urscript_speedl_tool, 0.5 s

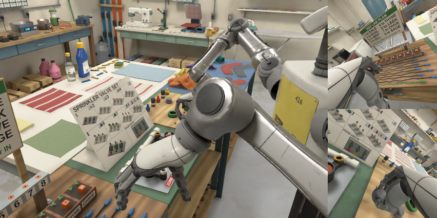R 108 656 1195, 0 100 1, -81 0 58, 26, tips 15 28 134, 25 70 135, 6 71 135, -11 45 62. L -14 388 383, 0 100 0, 100 0 4, 104, tips 9 10 133, 25 -112 135, 7 -113 135, -11 -113 131. Base. Camera 1567, 0 46 89, 100 -1 0

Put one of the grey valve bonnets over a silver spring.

speedl(in_tool([0.171, -0.034, -0.114, -0.01, 0.00, -0.03]), a=5) # right
rq_move(229) # right
set_thumb([0.002, 0.012, -0.005]) # right
set_index([0.000, -0.007, -0.001]) # right
set_middle([-0.001, -0.007, -0.002]) # right
set_ring([0.000, 0.001, -0.002]) # right
speedl(in_tool([0.000, 0.000, 0.000, 0.00, 0.00, 0.00]), a=5) # left
rq_move(0) # left
set_thumb([0.000, 0.000, 0.000]) # left
set_index([0.000, 0.000, 0.000]) # left
set_middle([0.000, 0.000, 0.000]) # left
set_ring([0.000, 0.000, 0.000]) # left
set_base([0.000, 0.000, 0.000])
